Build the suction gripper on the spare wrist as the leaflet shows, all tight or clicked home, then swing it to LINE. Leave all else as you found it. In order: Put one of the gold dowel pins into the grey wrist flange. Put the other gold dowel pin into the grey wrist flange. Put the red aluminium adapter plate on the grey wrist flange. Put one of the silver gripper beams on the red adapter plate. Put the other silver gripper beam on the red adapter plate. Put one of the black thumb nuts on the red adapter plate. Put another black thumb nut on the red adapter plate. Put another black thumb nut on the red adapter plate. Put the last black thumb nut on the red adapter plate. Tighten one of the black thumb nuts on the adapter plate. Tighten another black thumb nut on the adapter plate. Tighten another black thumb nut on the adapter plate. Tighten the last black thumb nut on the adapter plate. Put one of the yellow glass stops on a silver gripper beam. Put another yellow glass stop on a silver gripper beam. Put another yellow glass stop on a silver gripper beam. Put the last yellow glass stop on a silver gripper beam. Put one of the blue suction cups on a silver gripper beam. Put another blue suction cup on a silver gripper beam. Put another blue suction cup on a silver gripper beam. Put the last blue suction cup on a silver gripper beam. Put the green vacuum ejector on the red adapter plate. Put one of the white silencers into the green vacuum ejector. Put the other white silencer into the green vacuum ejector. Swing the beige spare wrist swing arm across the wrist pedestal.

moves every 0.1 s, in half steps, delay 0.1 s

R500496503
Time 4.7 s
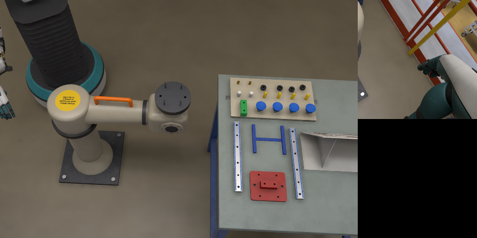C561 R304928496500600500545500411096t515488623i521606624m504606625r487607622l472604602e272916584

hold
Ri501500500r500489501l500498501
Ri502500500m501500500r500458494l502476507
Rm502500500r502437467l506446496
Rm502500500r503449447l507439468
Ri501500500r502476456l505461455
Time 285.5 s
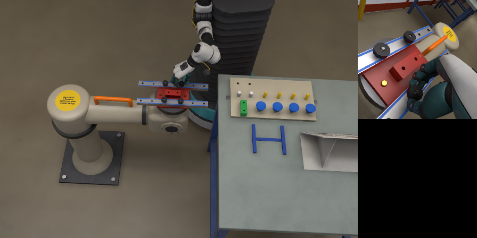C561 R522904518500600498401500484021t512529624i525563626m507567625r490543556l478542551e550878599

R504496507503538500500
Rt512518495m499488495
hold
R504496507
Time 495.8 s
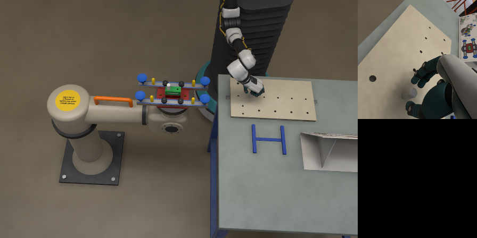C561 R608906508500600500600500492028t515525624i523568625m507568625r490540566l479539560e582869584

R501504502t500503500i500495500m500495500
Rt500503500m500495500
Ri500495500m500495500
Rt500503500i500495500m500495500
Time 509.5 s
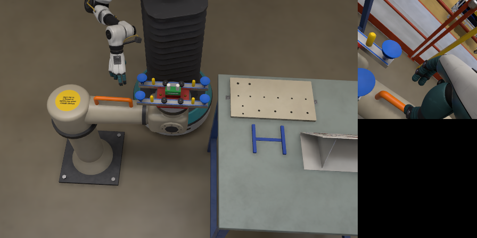C561 R447887514500600500506500400044t515518624i523576625m507576626r490540566l478539559e411862607

B498469502
B499473501
B499477501
B499480501
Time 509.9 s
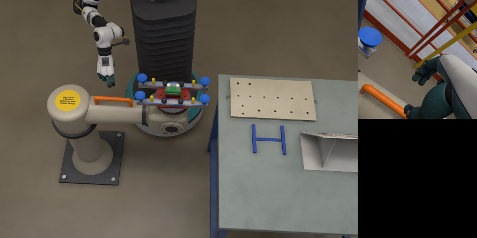C561 R435887511500600500507500400044t515518624i523576625m507576626r490540566l478539559e399862604

B499484501
B500489501
B500493500
hold
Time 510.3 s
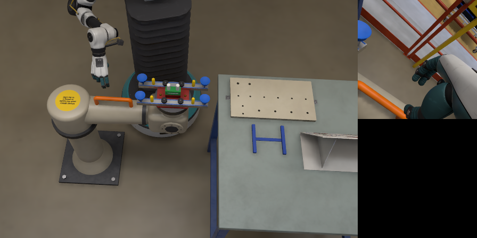C561 R430887510500600500507500400044t515518624i523576625m507576626r490540566l478539559e394862603

hold
hold
hold
hold
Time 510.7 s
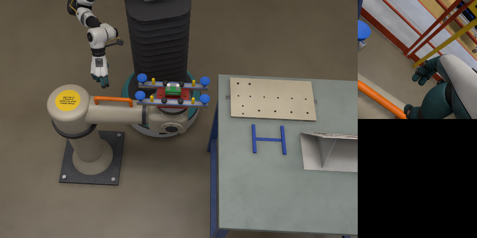C561 R431887510500600500507500400044t515518624i523576625m507576626r490540566l478539559e393861603

hold
R504504499e494502500
R504518499e494514500
R504536499e494530500
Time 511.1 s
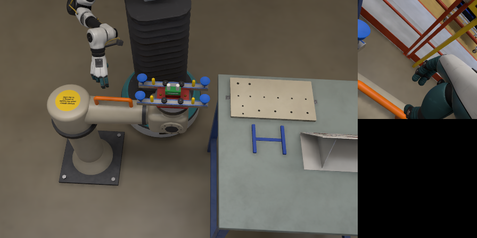C561 R430888510500600500507500400044t515518624i523576625m507576626r490540566l478539559e394863603

R504550499e496542501
R504556499e497548503
R503552500e493544501
R503546500e487538498
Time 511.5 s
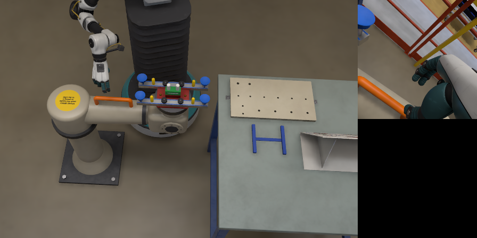C561 R430899510500600500507500400044t515518624i523576625m507576626r490540566l478539559e394873604

R503542500e483532496
R504540499e483530496
R504540499e483528496
R504532499e474522491
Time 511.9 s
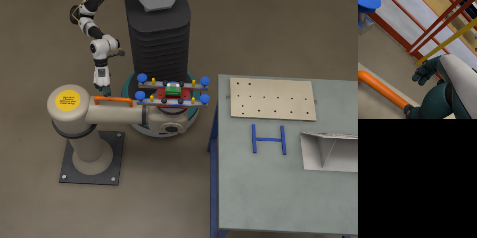C561 R430908510500600500507500400044t515518624i523576625m507576626r490540566l478539559e392880604

R504520499e465506488
Re472494490
hold
R503496500
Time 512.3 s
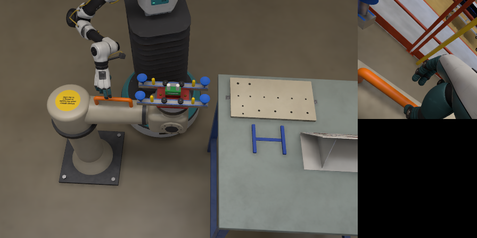C561 R430911510500600500507500400044t515518624i523576625m507576626r490540566l478539559e388882602

hold
hold
R504526499
R506550500
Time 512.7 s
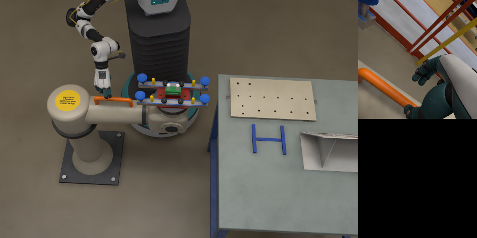C561 R430912510500600500507500400044t515518624i523576625m507576626r490540566l478539559e390883603

R507564499
R506562500
R504558502
R501550502
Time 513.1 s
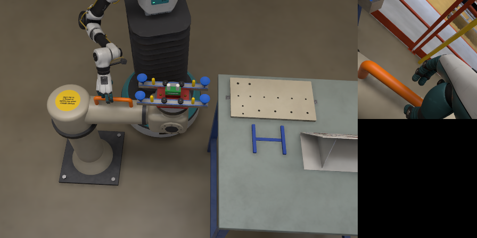C561 R431925510500600500507500400044t515518624i523576625m507576626r490540566l478539559e403892609

R503546500
R503544500
R503532500
R502518499
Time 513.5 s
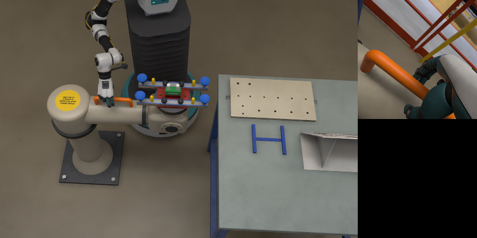C561 R431933510500600500507500400044t515518624i523576625m507576626r490540566l478539559e408896611

R502506499
hold
hold
Rt500505500i500495500m499494500
hold
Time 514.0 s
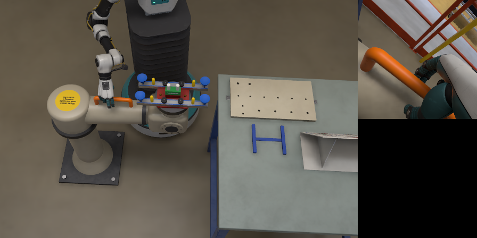C561 R431934510499600499507499400042t515518624i523575625m507575626r490540565l478539559e409896611

Rt500505500i500495500m500494500
Rt500504500i500495500m500494500
Rt500504500i500495500m500494500
Rt500504500i500495500m500494500
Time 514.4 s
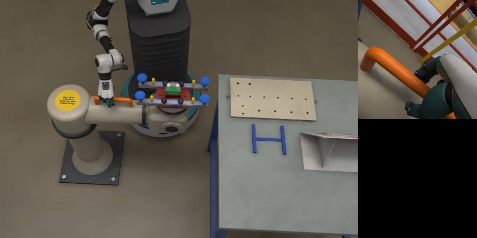C561 R431934510499600499507499400028t515524624i523568625m506567626r490540565l478539559e409896611

Rt500504500i500495500m500494500
Rt500504500i500495500m500494500
Rt500504500i500495500m500494500
Rt500505500i500495500m500494500
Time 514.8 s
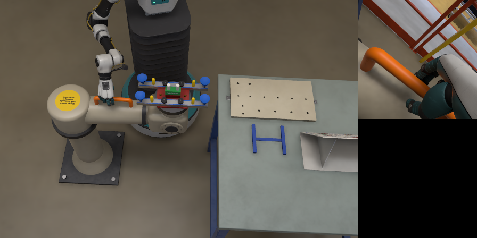C561 R431934510499600499507499400017t515529624i523562625m506559626r490540565l478539559e409896611

Rt500505500i500495500m500494500
Rt500505500i500495500m500494499
Rt500505500i500495500m500495499
Rt499505500i500494500
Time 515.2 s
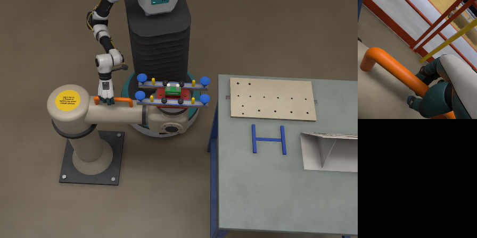C561 R431934510499600499507499400005t516535624i524557626m506552625r490540565l478539559e409896611

Rt499505500i500499500
Rt500505500
Rt501506498i499492498m500498499
Rt502521491i497486495m499491495r500500499l501501498
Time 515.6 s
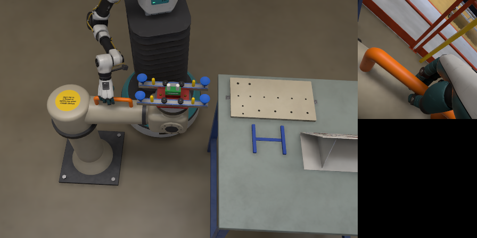C561 R431934510499600499507499400001t515538625i524557626m506550625r490540565l478539559e409896611

Rt504533483i495479491m498486491r500500497
Rt505535481i494477489m498485491l501501497
Rm499488492r500500497
Rt502531483m499493496r500500497l500500498
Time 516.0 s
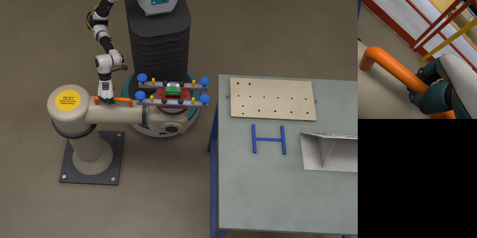C561 R431934510499600500507500400000t517543622i525553625m505542620r490541561l479540556e409896611

R504500499l500500498
R503498495502502499500r500501497l500500498
R502498487502504499500
R501498480500504500500r500501497l500501498
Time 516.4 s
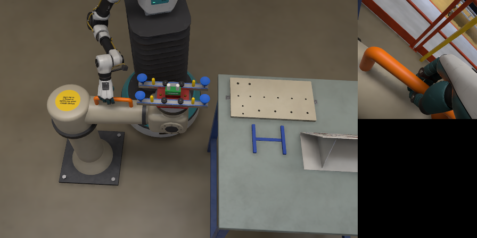C561 R431935510500600501505501400000t517543622i525552625m505541620r490542558l479540554e410896611

R502496477498504501500
R502496475498504501500i495483492r499501498l500501498
R500496476t504532482m499495496l500501498
R500494476500502500500t504533482
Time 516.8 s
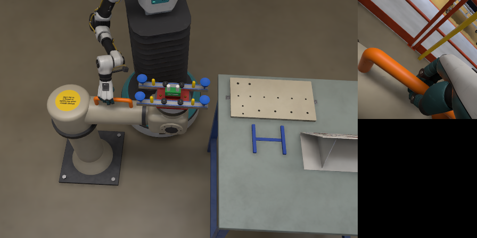C561 R431935509499600500502500400000t516541622i522550624m505540619r490543556l478542552e412898609

R500494476i497484492
R502492477500502500500i497483492
R500492476499504498500
R500492473i496484492
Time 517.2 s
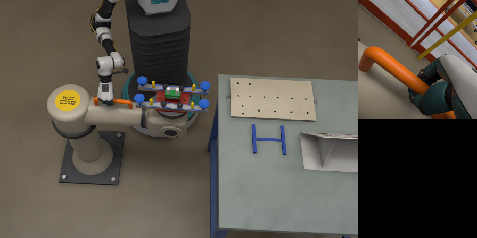C561 R431935507500600500500500400000t517541622i524550624m505539619r490543555l478542551e413898608

R500492473500504500500
R499492472500506500500
R499492472500506500500m500497498
R499492472500504500500
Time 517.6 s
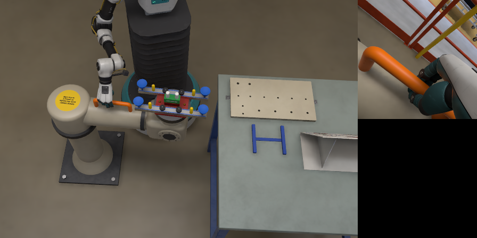C561 R430935504499600500497500400000t517541622i523550624m505539618r490543555l478542551e415899605

R498492473502504499500
R499492474502504499500
R499492477500504500500i496483491
R500492482t503532483
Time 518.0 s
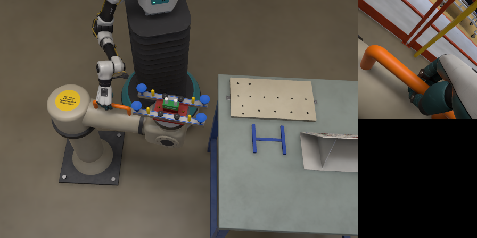C561 R430935500500600500493500400000t517543622i523551625m505538618r490543555l478542551e417900602

R500492484500502500500t503531483i496481491
R499492487500502500500
R501492489500504500500
R501492492t502529484i496479489m500496497
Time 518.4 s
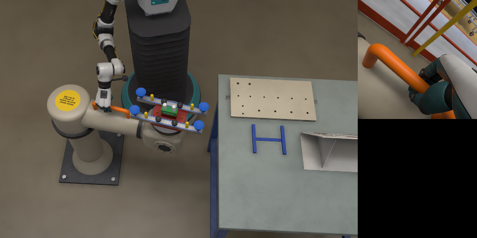C561 R429935498500600501491501400000t517544622i522553625m505539618r490543555l478542551e418901600

R502492493
hold
hold
hold
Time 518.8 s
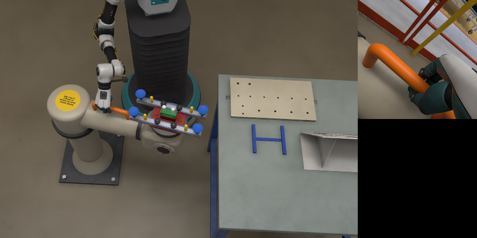C561 R429935497499600501490501401000t518544622i523552625m505539618r490543555l478542551e418901599

R503492497499500498500
R500492494499502498500
R499492487499502498500
R498492483500504500500
R494492478500504500500
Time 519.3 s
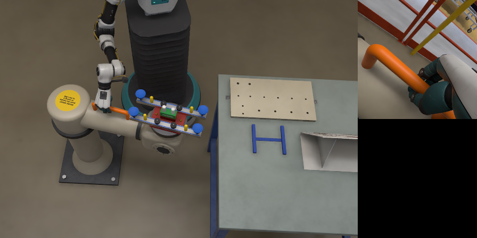C561 R429935497500600500487500401000t517543622i523551624m505538618r490543555l478542551e419901598

R493492474500504500500t502531483i495482491m500498498
R492492470500504500500t503532482i496484492
R489492467500506500500
R488492462500508500500
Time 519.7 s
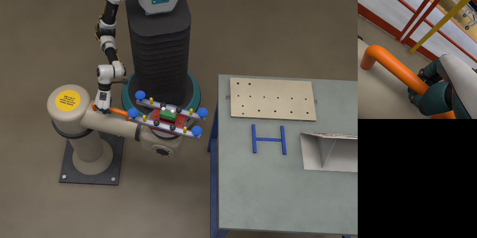C561 R428935494500600500484500401000t517541622i522550624m505537617r490543555l478542551e420901595

R486492459500508500500
R483492459500510500500
R480490459500510500500
R479492457500512500500i497483492
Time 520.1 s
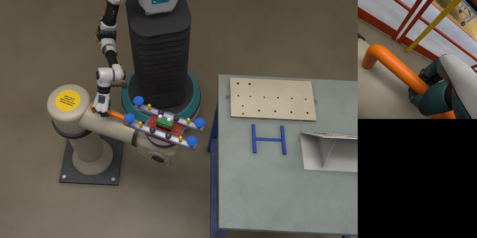C561 R426935489500600500477500403000t517542622i522550624m505537617r490543556l478542551e422901590

R477492459501512502500t503532483
R476490460501514502500
R476490460500514500500
R473490460500514500500
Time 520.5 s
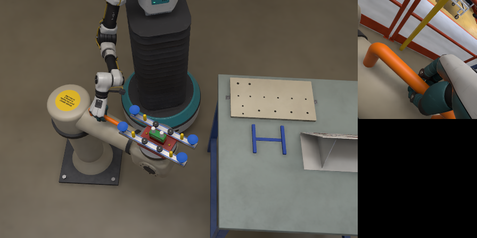C561 R422935482500600500468500405000t519542622i524551625m505537617r490543556l478542551e423901584

R471490461500512500500m500498500
R467490462501514502500
R466490464500514500500
R463490463500514500500
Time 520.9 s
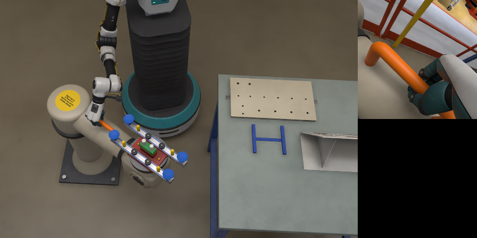C561 R418935476500600500458500409000t519542622i524551625m505536617r490543556l478542551e424899577

R460490463500514500500
R456490464501516502500
R454490466501516502500
R451490468500516500500
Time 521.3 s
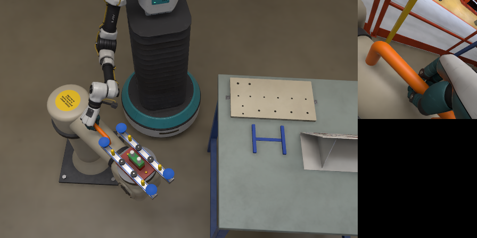C561 R412935470500600500448500415000t520542622i524551625m505536617r490543556l478542551e424897570

R450490470500516500500
R447490472500516500500
R446490475501514502500
R448490479501514502500
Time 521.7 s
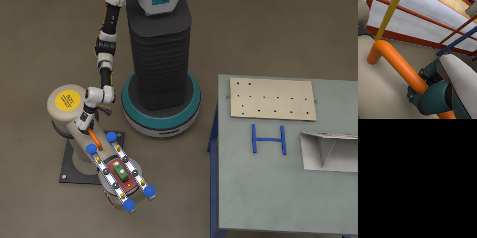C561 R405935464501600500438500421000t521542622i524551625m505535617r490543556l478542551e423893563

R447490482500514500500
R448490487500514500500t498531483i495481490
R450490491500514500500
R451490492501512502500
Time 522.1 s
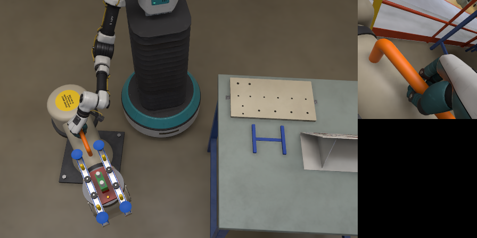C561 R396935460500600500430500429000t521543622i523552625m505535617r490543556l478542551e422890558

R452490497501512502500
R453490498498512501500t497529484i495479490
R456488501498510501500
R459488504500510500500
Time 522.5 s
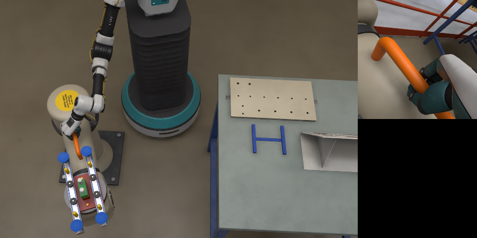C561 R389936458500600500423500436000t522544622i523553625m505535617r490543556l478542551e421887554

R460488506500508500500t495528485
R464488508500508500500
R465488509501506502500
R468488509501506502500t498530483i495479490
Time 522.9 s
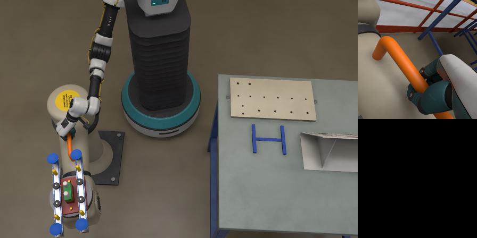C561 R383936456501600500418501443000t522544622i524554626m505535617r490543556l478542551e421884550

R470488511498504501500
R474488512498502501500
R474488512498502501500
R474488512500502500500
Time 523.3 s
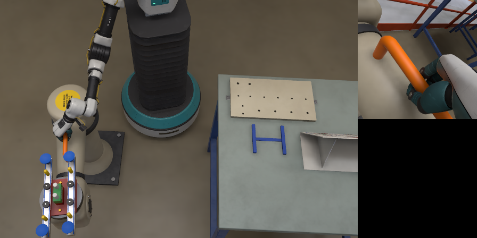C561 R379936456500600500415500447000t524545621i524555626m505535617r490543556l478542551e420882549

R475488514500504500500
R476488513
R478488514500502500500
hold
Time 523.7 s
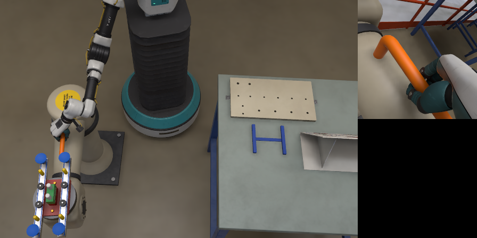C561 R376936456500600500414500450000t525545621i524555626m505535617r490543556l478542551e420881547

hold
hold
hold
hold
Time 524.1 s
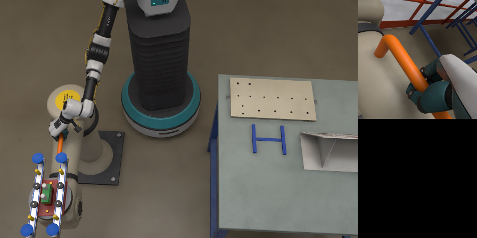C561 R375936456500600501413501451000t525546621i524556626m505535617r490543556l478542551e419880547

hold
hold
R498488513498496501500
Rt497514494i498487496
Rt500499500i500499500
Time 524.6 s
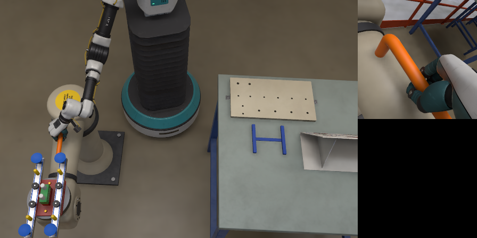C561 R374936456500600501413501451000t526547620i524557626m505535617r490543556l478542551e419880547

Rt500498500i500502500m500502500
Rt498496500i499503499m500505501
Rt495489501i500509499m499521505r500499502l500499501
Rt491471502i500518498m500535506r501497503l501497503
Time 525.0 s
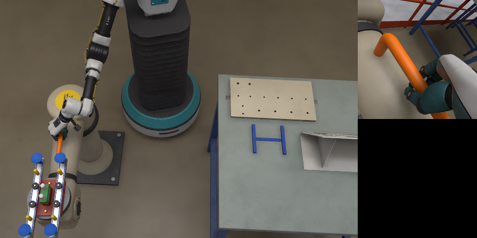C561 R374934458500600500413500450000t527542621i524561626m505539618r490543556l478542551e419881548

Rt488466502i500517499m500534506r500498506l500499504
Rt493482501i500509499m501521503r500499504l501499503
Rt497497501m501508502l501500506
Rr500500502l501499504
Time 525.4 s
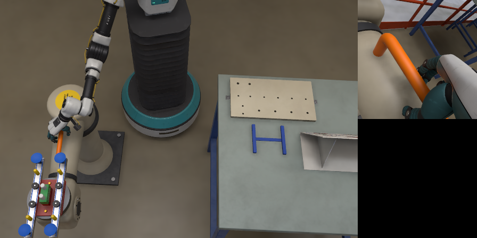C561 R374935457500600500414500449049t516512624i524578625m505576624r490541561l478540555e419880548

R501484504t500503501i500499501m501501501r500500502l500500504
R501464504r500500502
R503446503r500500502l500500501
R501440502r500500502
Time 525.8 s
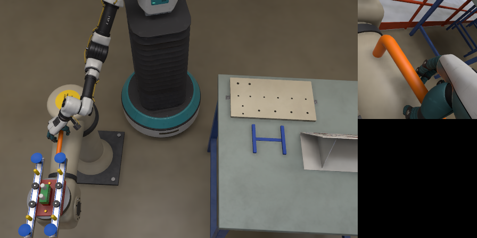C561 R374931458500600500414500449046t516516625i524577626m506577626r490540564l478539559e417881549

R506438510500496500500r500500502
R518436527500488500500
R534436548500480500500
R545440564500472500500
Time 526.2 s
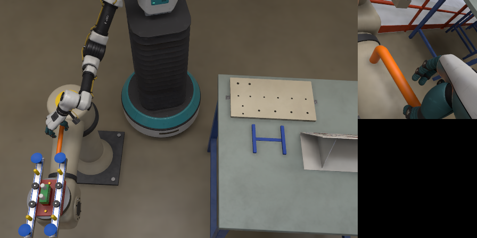C561 R376919460500600500416500445046t516516625i524577626m506577626r490540566l478539560e411883556

R553442573502466499500
R559442579502462499500
R562438586502458499500
R557448578502464499500
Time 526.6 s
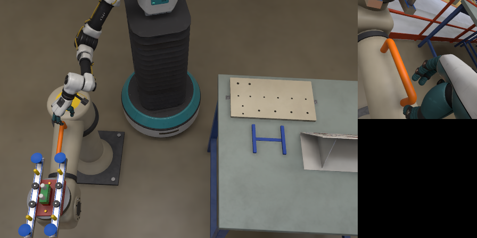C561 R386908475499600499431499428046t516516625i524577626m506577626r490540566l478539560e394881574

R542462551502476499500
R524482524502488499500
R511492506
R504496502502498499500
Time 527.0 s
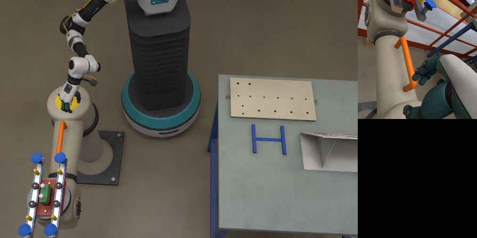C561 R393902484499600499443499418046t516516625i524577626m506577626r490540566l478539560e385873580

hold
hold
R483512478500510500500t499499500i500501500m500501500
R468528454500520500500t499496500i500504500m500504500
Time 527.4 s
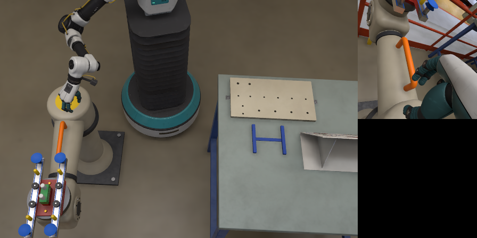C561 R393902484500600500443500418046t516516625i524577626m506577626r490540566l478539560e386874579

R460540439500526500500
R460540439500526500500
R459540441500528500500
R457538442498528501500
